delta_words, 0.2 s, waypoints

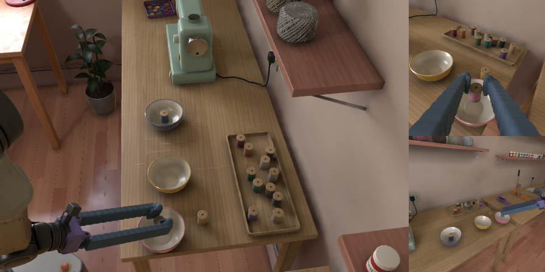R -126 1012 559, 67 58 47, 58 0 -82, 31. Camera 1129, 1 75 66, 100 -1 0

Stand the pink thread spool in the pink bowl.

R right 1 down 26 near 1 tipaway 0 close 6
